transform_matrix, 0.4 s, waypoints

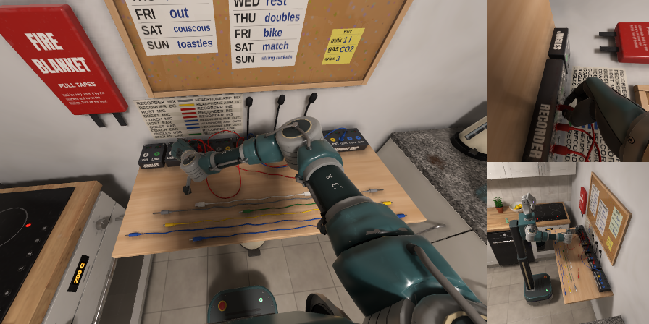R 652 155 983, 77 -22 -60, 38 91 17, 0, tips 11 37 124, 16 58 126, 6 45 63, -10 43 56, -22 42 51. Base. Head -7 52. Camera 125 -10 1537, 62 -7 -78, -12 -99 0
matrix: -0.512 0.385 0.768 0.652 0.359 0.908 -0.215 0.155 -0.780 0.165 -0.603 0.983; gripper: 0.000; thumb: 0.011 0.037 0.124; index: 0.016 0.058 0.126; middle: 0.006 0.045 0.063; ring: -0.010 0.043 0.056; little: -0.022 0.042 0.051
base: 0.000 0.000 0.000
head: -0.121 0.900

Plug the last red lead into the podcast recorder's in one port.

matrix: -0.522 0.389 0.759 0.653 0.357 0.908 -0.219 0.154 -0.774 0.157 -0.613 0.986; thumb: 0.014 0.045 0.121; index: 0.018 0.049 0.123
